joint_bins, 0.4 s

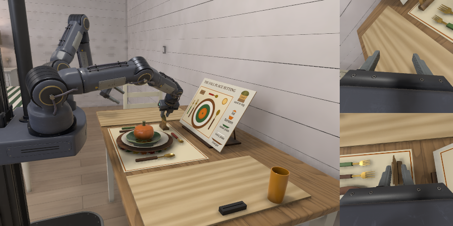R joints -15 88 18 36 -1 51 105, 623 187 88, 0 61 -79, 100 0 0, 24. L joints 40 28 -22 123 104 51 -27, 405 437 152, 81 -12 -57, -49 -67 -56, 79. Torso joints 537. Base. Camera 155 -1030 478, 37 89 -28, 93 -37 4

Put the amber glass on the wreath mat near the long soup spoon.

142 79 120 189 134 99 148 148 128 128 128 128 128 128 128 184 128 128 128 128
